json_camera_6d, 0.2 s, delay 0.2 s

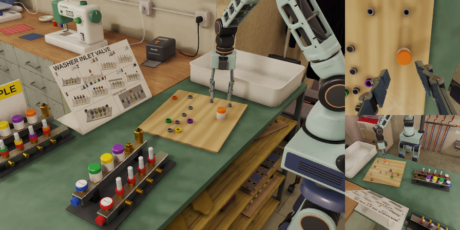R 201 -87 1366, 1 86 51, 98 9 -17, 54. Base. Camera 765, -1 -85 -52
{"arm": {"position": [0.201, -0.087, 1.366], "rotation": [0.192, -0.505, 0.842, 0.981, 0.091, -0.169], "gripper": 0.054}, "base": [0.000, 0.000, 0.000]}

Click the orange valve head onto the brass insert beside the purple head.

{"arm": {"position": [0.210, -0.061, 1.391], "rotation": [0.192, -0.510, 0.839, 0.981, 0.089, -0.170], "gripper": 0.054}, "base": [0.000, 0.000, 0.000]}
